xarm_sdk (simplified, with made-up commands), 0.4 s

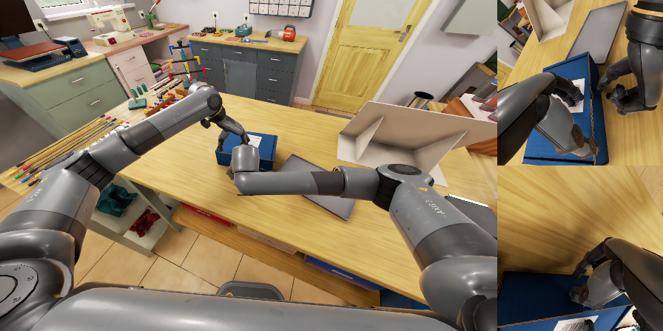R 549 48 50, 85 -16 -50, -33 57 -75, 5, tips 17 31 124, 25 62 125, 6 44 75, -13 41 66. L 593 102 107, -10 14 -99, -27 95 16, 73, tips 17 -2 124, 28 -91 125, 6 -91 125, -17 -92 121. Base. Head 4 50. Camera 126 5 564, 64 4 -77, 7 -100 0
right.set_servo_cartesian([549.0, 47.9, 50.1, -123.4, 25.6, -116.8])
right.set_gripper_position(44)
right.move_thumb(16.8, 31.3, 123.7)
right.move_index(24.8, 61.8, 124.8)
right.move_middle(5.6, 43.7, 74.8)
right.move_ring(-13.1, 40.5, 66.5)
left.set_servo_cartesian([593.2, 101.6, 106.8, 170.8, -3.5, -163.4])
left.set_gripper_position(645)
left.move_thumb(17.0, -1.8, 123.6)
left.move_index(27.6, -90.9, 124.9)
left.move_middle(5.6, -91.4, 124.6)
left.move_ring(-16.6, -91.6, 121.1)
base.move(0.0, 0.0, 0.0)
head.move(3.9, 50.1)

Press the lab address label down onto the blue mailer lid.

right.set_servo_cartesian([550.2, 48.1, 49.5, -123.4, 25.5, -116.8])
right.set_gripper_position(54)
right.move_thumb(16.6, 30.5, 123.9)
right.move_index(25.1, 61.6, 124.8)
right.move_middle(5.6, 43.7, 74.3)
right.move_ring(-13.4, 40.7, 65.9)
left.set_servo_cartesian([578.2, 105.2, 122.5, 169.8, -4.6, -163.5])
left.set_gripper_position(646)
left.move_thumb(17.1, -2.4, 123.6)
left.move_index(27.5, -90.7, 124.8)
left.move_middle(5.6, -92.2, 124.6)
left.move_ring(-16.7, -91.4, 121.1)
